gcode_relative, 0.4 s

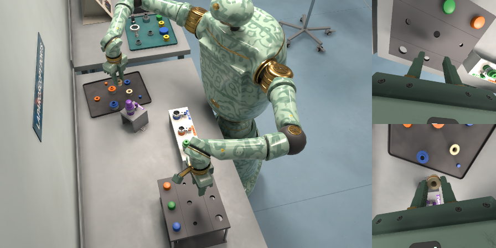R 471 -326 175, 1 0 -100, -96 -29 -1, 28. L 538 362 231, 0 0 -100, -23 -97 0, 40. Base. Camera 920 810 1254, -38 -52 -76, -80 59 0

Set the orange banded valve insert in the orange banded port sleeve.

T1 G91 G1 X-25.4 Y100.4 Z22.1 A-0.5 B0.0 C3.4 S25.2
